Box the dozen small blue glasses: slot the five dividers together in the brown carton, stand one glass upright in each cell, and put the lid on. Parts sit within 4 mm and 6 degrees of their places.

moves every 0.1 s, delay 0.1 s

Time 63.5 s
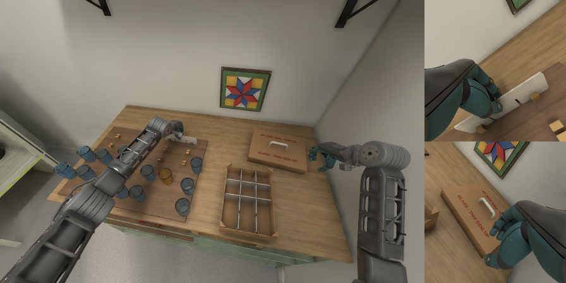C550 R606635337500600500483500599034t515522624i523571625m506571625r490541567e594626236 L456663399501600508481508402000t514460624i523448626m503448625r490460563e418612287

Lm503514492r500500497
hold
Lr500499497
Lr500503498
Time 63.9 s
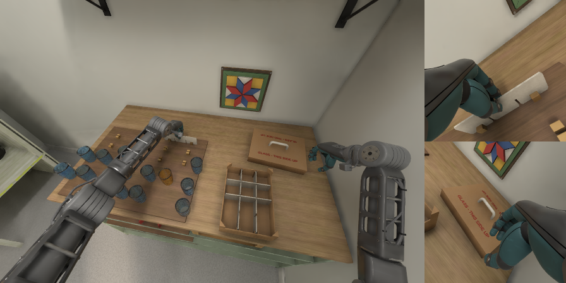C550 R605635337500600500483500599034t515522624i523571625m506571625r490541567e594626236 L456663399501600508481508402000t515460624i522448626m507448625r490460560e418612287

hold
hold
hold
hold
Lm498515491
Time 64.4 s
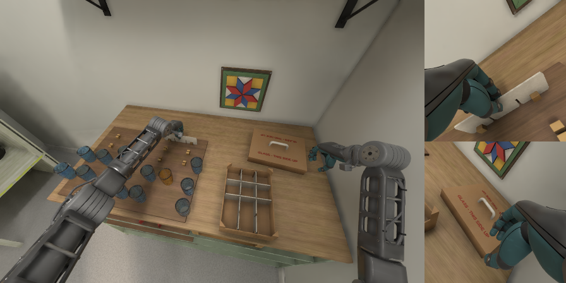C550 R606635337500600500483500599034t515522624i523571625m506571625r490541567e594626236 L456663399501600508481508402000t515460624i522448626m507448625r490463559e418612287

hold
hold
hold
hold
L500491500
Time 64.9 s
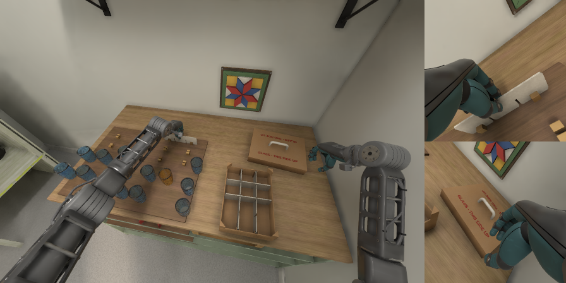C550 R606635337500600500483500599034t515522624i523571625m506571625r490541567e594626236 L456663399501600508481508402000t515460624i522448626m505448625r490463559e418612287

L501480498
L505465493
L511458484e482495498
L522459472e481498495
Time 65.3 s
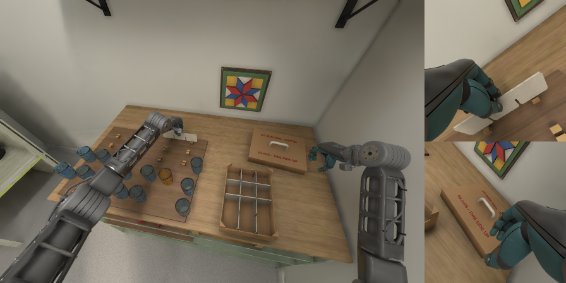C550 R605635337500600500483500599034t515522624i523571625m506571625r490541567e594626236 L459651396501600508481508402000t515460624i522448626m505448625r490463559e413611287

L529468463
L534478457
L536485454
L537489453500499500500
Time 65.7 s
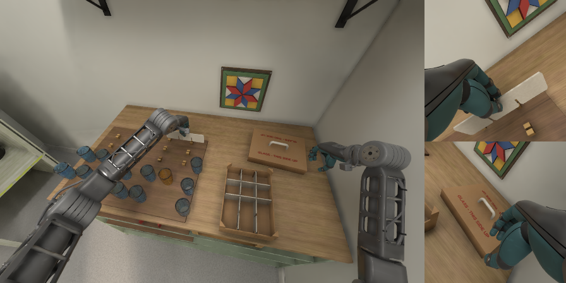C550 R606635337500600500483500599034t515522624i523571625m506571625r490541567e594626236 L471641380501600508481508402000t515460624i522448626m505448625r490463559e408613284

L537492453
L538495453499499499500
L537495453
L537497453e510508498
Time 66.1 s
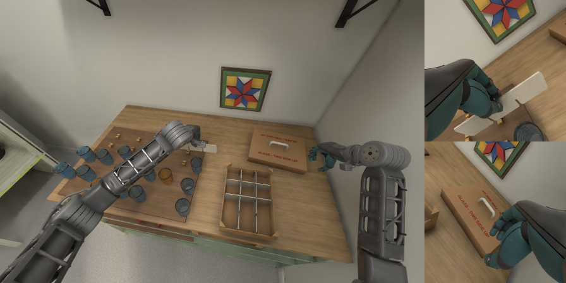C550 R606635337500600500483500599034t515522624i523571625m506571625r490541567e594626236 L486638361502600508483508402000t516460624i522448626m505449625r490463559e410618281

L537498453
L537500453
L538500453
L538500453500499500500
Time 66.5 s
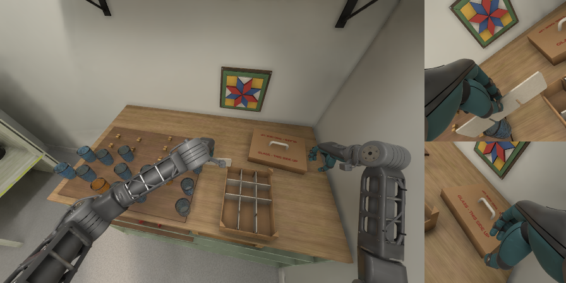C550 R606635337500600500483500599034t515522624i523571625m506571625r490541567e594626236 L502638342501600508483508402000t516460624i522448626m505449625r490463559e417622280

L537499454
L537500454
L537500453e530507498
L537500453e532506498
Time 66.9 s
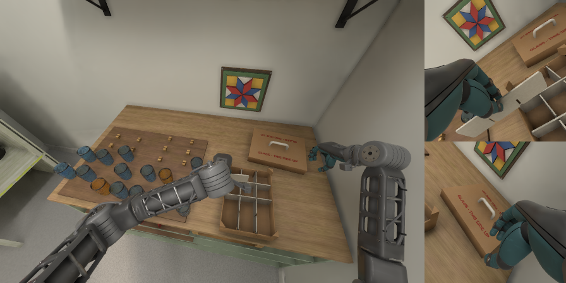C550 R606635337500600500483500599034t515522624i523571625m506571625r490541567e594626236 L517638324501600508484508402000t516460624i522448626m505449625r490463559e428626279

L537499453e535505496
L537502454e537506493
L535505456499499500500e536506491
L527513466
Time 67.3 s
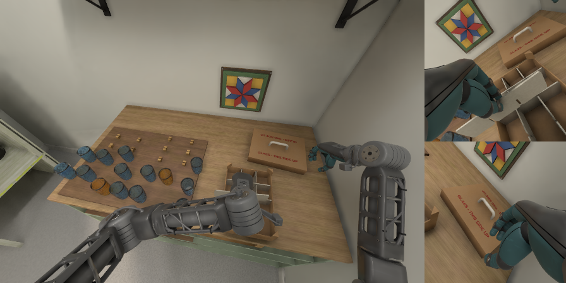C550 R606635337500600500483500599034t515522624i523571625m506571625r490541567e594626236 L532639305501600508484508402000t516460624i522448626m505449625r490463559e443628277

L517518478
L507515490
hold
hold
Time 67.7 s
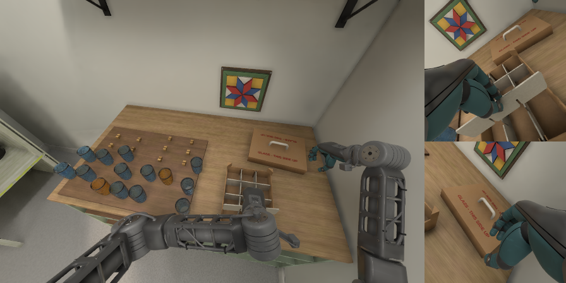C550 R605635337500600500483500599034t515522624i523571625m506571625r490541567e594626236 L536644299501600508484508402000t516460624i522448626m505449625r490463559e446630274

hold
hold
L501505501500505500500
L501510502500508500500
L500514502500506500500
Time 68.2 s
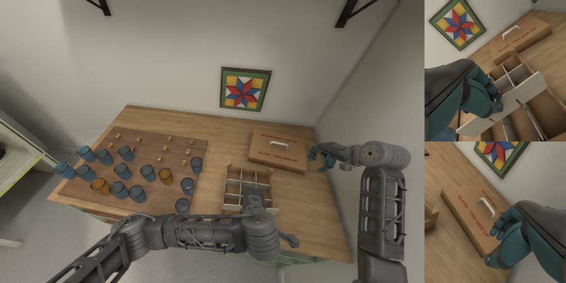C550 R606635337500600500483500599034t515522624i523571625m506571625r490541567e594626236 L536644299501600508482508402000t516460624i522448626m505449625r490463559e446630274

L500514501
L500514500
L500512500
L500513500
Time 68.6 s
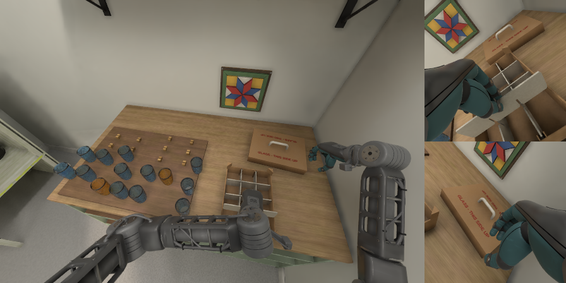C550 R606635337500600500483500599034t515522624i523571625m506571625r490541567e594626236 L536650300501600507477508403000t516460624i522448626m505449625r490463559e442632273

L501514500
L500516500
L500517500
L500517500e495502499
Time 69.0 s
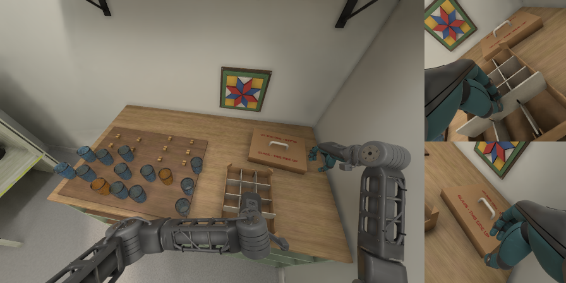C550 R606635337500600500483500599034t515522624i523571625m506571625r490541567e594626236 L536656300501600507477508403000t516460624i522448626m505449625r490463559e441634271

L500517500
L500515500
L500513500
L500508500
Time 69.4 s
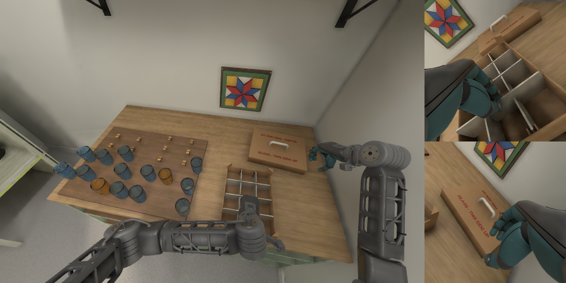C550 R606635337500600500483500599034t515522624i523571625m506571625r490541567e594626236 L536663300501600508477508403000t516460624i522448626m505449625r490463559e440634270

hold
hold
hold
L500500500t501484494i499508497m500507496
L500501500t501500500i500501500m500501500
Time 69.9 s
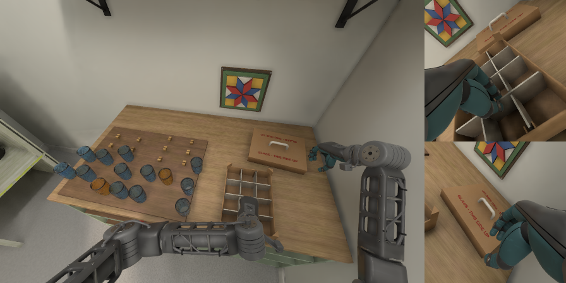C550 R606635337500600500483500599034t515522624i523571625m506571625r490541567e594626236 L536664300501600508477508403000t516460624i522448626m505449625r490463559e440635270

Lt500502500i500498500m500498500
L500501500t500504500i500495500m500496500
Lt499509500i500488500m500489500r500499502
L500499500t499523499i499479499m500479500r500499504
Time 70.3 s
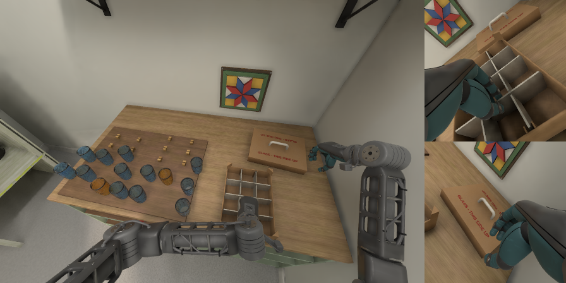C550 R606635337500600500483500599034t515522624i523571625m506571625r490541567e594626236 L536665300501600508477508403004t516464625i523444626m505446625r490463559e439635270

L500490500t499531499i500471499m501469500r500498506
L498479501500501500500i501475499m501474500
L490467505500503500500t500513500r500499503
L479460509500505501500r500499502
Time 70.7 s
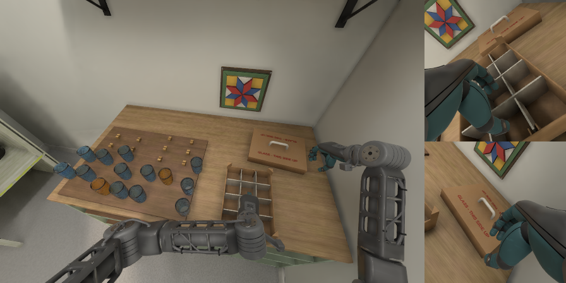C550 R606635337500600500483500599034t515522624i523571625m506571625r490541567e594626236 L535657301502600507476508403068t515495624i523412625m506412625r490461565e439633272

L467463514499510501500e467485516
L458472518499516502500
L451483521498519502500
L450490521498520502500
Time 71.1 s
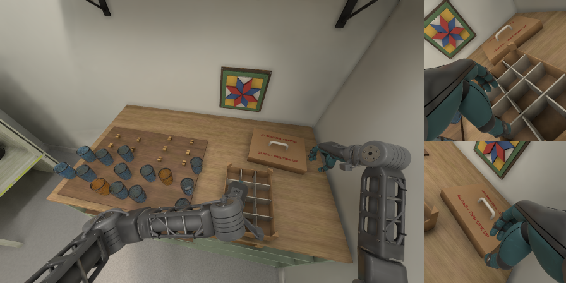C550 R606635337500600500483500599034t515522624i523571625m506571625r490541567e594626236 L522646306501600507461506408070t515496624i523410625m506411625r490460566e428629276

L450495521498519501500
L450498522498519501500
L449500522498519501500
L449501522498519501500
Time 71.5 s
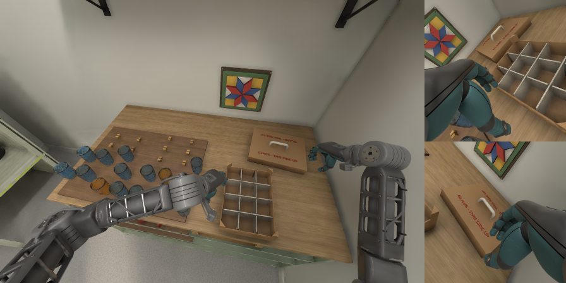C550 R605635337500600500483500599034t515522624i523571625m506571625r490541567e594626236 L499644316501600503435503424070t515496624i523410625m506411625r490460566e397619273

L449501522498519501500
L450502522497518501500
L458505519498513501500
L469507514499507500500
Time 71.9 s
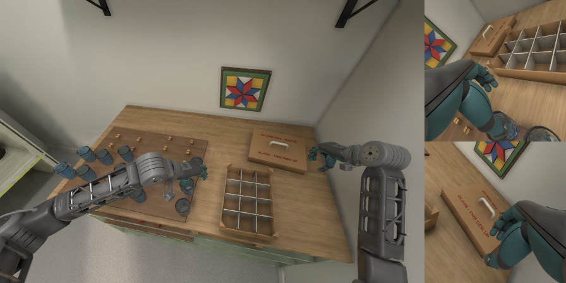C550 R605635337500600500483500599034t515522624i523571625m506571625r490541567e594626236 L481644323500600501420501440070t515496624i523410625m506411625r490460566e383610269

L484506506
hold
hold
hold
L500511501t500495500i500506500m500505500
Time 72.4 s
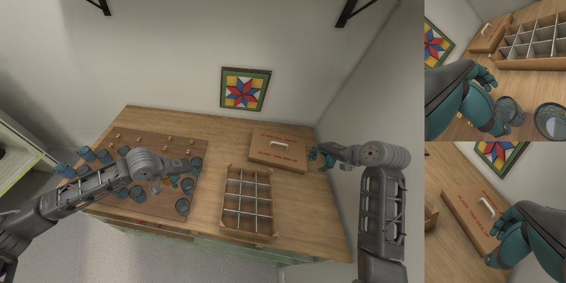C550 R606635337500600500483500599034t515522624i523571625m506571625r490541567e594626236 L475645326501600500418501443070t515496624i523410625m506411625r490460566e378606266

L500521503500500501500
L500525502t500495500i500506500m500505500
L501520501t500496500i500506500m500505500
L500515500t500496500i500506500m500505500
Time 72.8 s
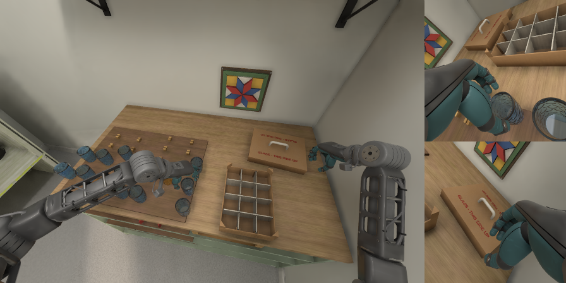C550 R606635337500600500483500599034t515522624i523571625m506571625r490541567e594626236 L475653327500600500418500443060t515491624i523417625m506416625r490460566e379609265

L500510500t500496500i500505500m500505500
L500504500t500496500i500505500m501505500
Lt500496500i500505500m501504500e499497501
Lt500496500m500505500
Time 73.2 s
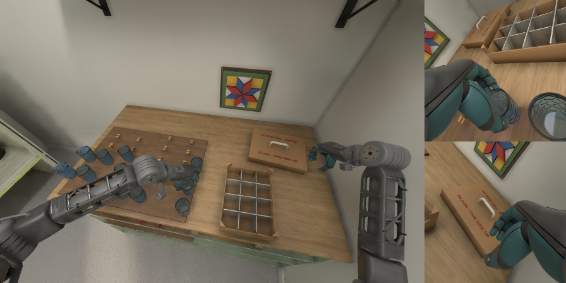C550 R606635337500600500483500599034t515522624i523571625m506571625r490541567e594626236 L475656327500600500418500443050t515487624i523422625m506422625r490460566e379610265

Lt500497500i500500501m500501500
Lt500491499i500502500m500502499r500500498
L500499500t501485498i499505499m500505499r500500497
L500491500i499506499r500500497
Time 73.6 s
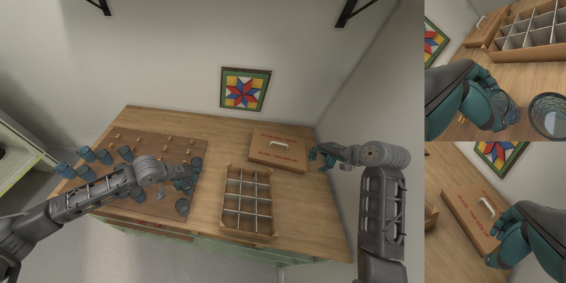C550 R606635337500600500483500599034t515522624i523571625m506571625r490541567e594626236 L475656327500600500418500443048t515486625i524424626m506423625r490460566e379609265

L501480499t501485498i499509499m500509498r500500497
L506466496500503500500r500500497
L513457491500506500500r500500497
L521459485500512500500r500500497
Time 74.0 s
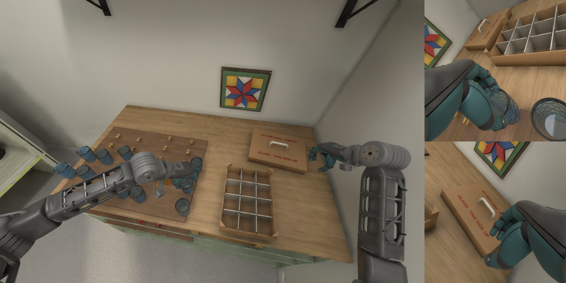C550 R605635337500600500483500599034t515522624i523571625m506571625r490541567e594626236 L476647325500600500416500445046t515485624i524425626m507424625r490460561e379606267

L527468480500516500500
L531479476499519500500r500499497
L534486474499520500500
L535492474500520500500
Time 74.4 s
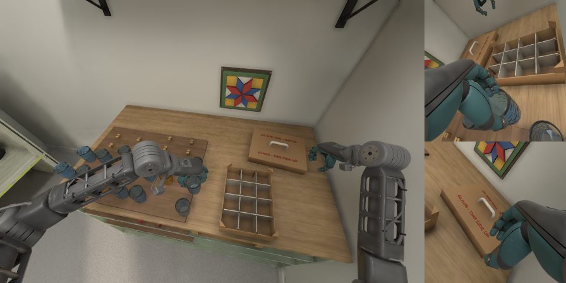C550 R606635337500600500483500599034t515522624i523571625m506571625r490541567e594626236 L488635317500600500406500465046t515485624i524425626m507424625r490459558e387607274

L536496473500519500500r500499499
L536499473500519500500
L536499473500520500500
L537500473500520499500
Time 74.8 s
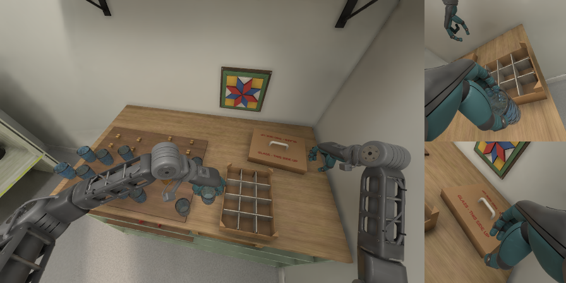C550 R606635337500600500483500599034t515522624i523571625m506571625r490541567e594626236 L500634308499600500401499488046t515485624i524425626m507424625r490458556e395610279

L536501473499518499500
L531504476499513500500
L525506481500508500500
L514505489
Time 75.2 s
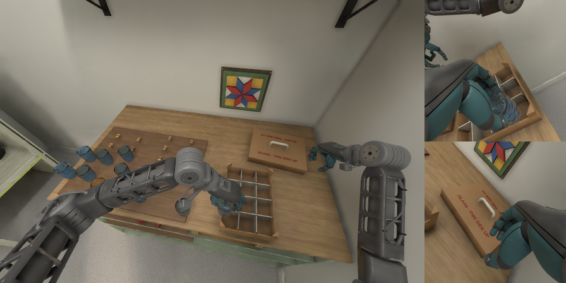C550 R606635337500600500483500599034t515522624i523571625m506571625r490541567e594626236 L516635296500600500401500514045t516485624i524426626m507424625r490458556e410614284

hold
L500500500500500500500
hold
hold
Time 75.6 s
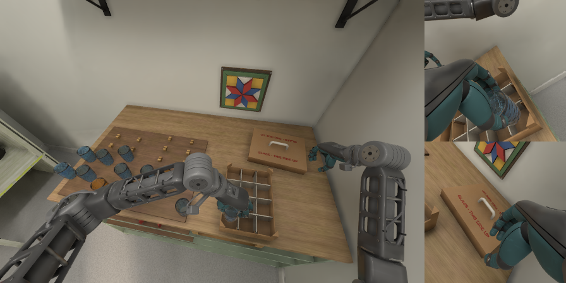C550 R605635337500600500483500599034t515522624i523571625m506571625r490541567e594626236 L518636294500600500401500516045t516485624i524426626m507424625r490458556e412614284

L501506499
L502514498
L502523498
L502526499
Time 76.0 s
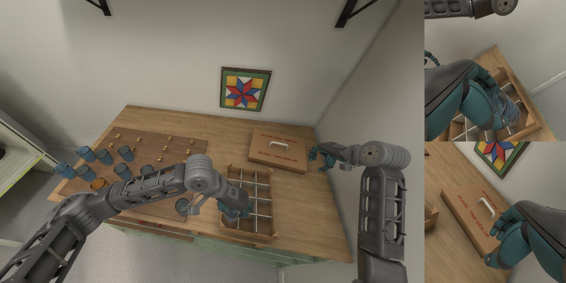C550 R605635337500600500483500599034t515522624i523571625m506571625r490541567e594626236 L519638294500600500401500516045t516485624i524426626m507424625r490458556e412615283

L500529500
L500529500
L500527500
L500522500
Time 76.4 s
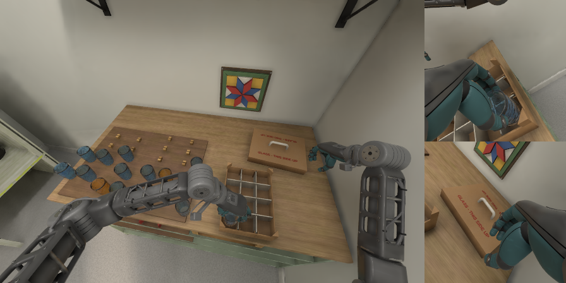C550 R605635337500600500483500599034t515522624i523571625m506571625r490541567e594626236 L519650294500600500401500516045t516485624i524426626m507424625r490458556e411619280

L500517500
L500512500
L500507500
hold
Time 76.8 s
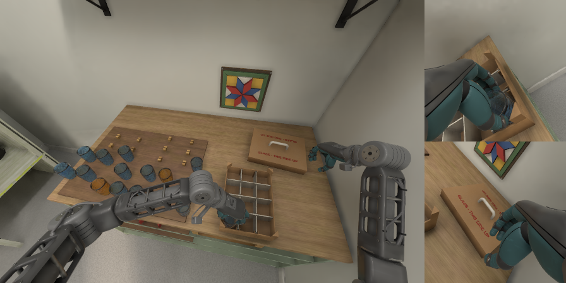C550 R606635337500600500483500599034t515522624i523571625m506571625r490541567e594626236 L519658294500600500401500516045t516485624i524426626m507424625r490458556e410622278

hold
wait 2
L500500500t501488499i500504499m499506499r500499500
L500501500t500496500i500501500m500502500
L500502500t500501500i500499500m500499500r500501500
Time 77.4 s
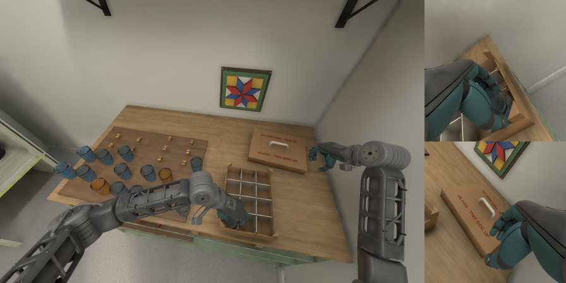C550 R606635337500600500483500599034t515522624i523571625m506571625r490541567e594626236 L519658294500600500401500516046t516485625i524426625m506423625r490457556e410622278

Lt500503500i500497500m501497500r500501500
Lt500505500i500495500m500495500
L500499500t500512500i500484500m500488500r500501504
L500490500t499510500i500487500m500490500r500501505
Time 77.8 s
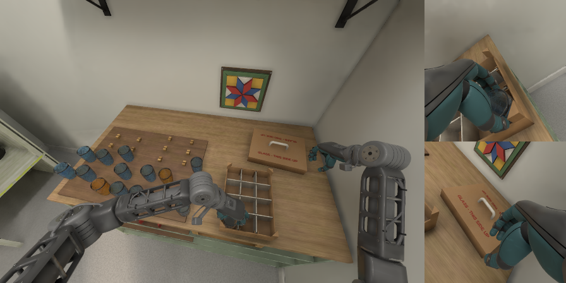C550 R606635337500600500483500599034t515522624i523571625m506571625r490541567e594626236 L519659294500600500401500516054t516490625i524422626m507419625r490458556e410622278

L497480501t499505500r500502506
L486470504i500499500r500501506e488485507
L471468507t500498500
L457473510500501500500
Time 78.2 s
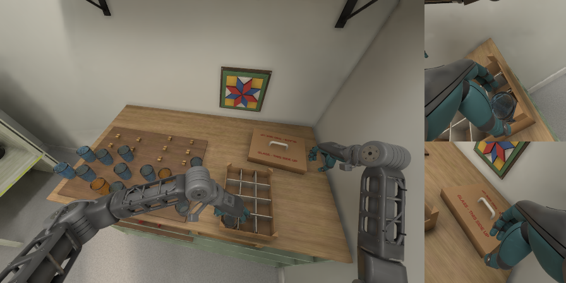C550 R606635337500600500483500599034t515522624i523571625m506571625r490541567e594626236 L514648295500600500401500516071t515497625i524411626m507411625r490460565e405617280

L449484512
L446493512r500500501
L445498513499501500500
L444500513
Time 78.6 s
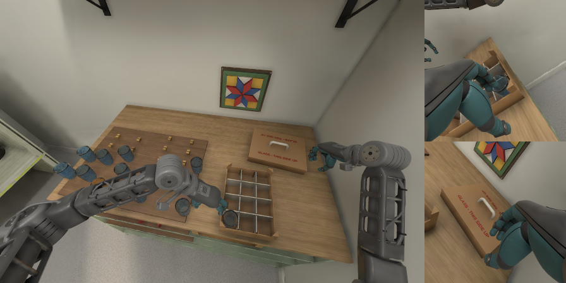C550 R606635337500600500483500599034t515522624i523571625m506571625r490541567e594626236 L493644300501600500401500517070t515496625i524411626m507411625r490460566e388610273

L446501513
L456504510500501501500
L468507507
L483506504
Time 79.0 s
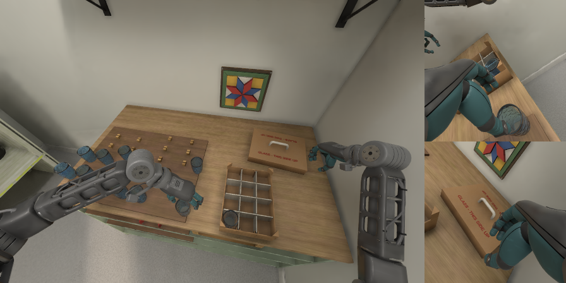C550 R605635337500600500483500599034t515522624i523571625m506571625r490541567e594626236 L476644304500600500402500518070t515496625i524411626m507411625r490460566e377604266

hold
hold
hold
hold
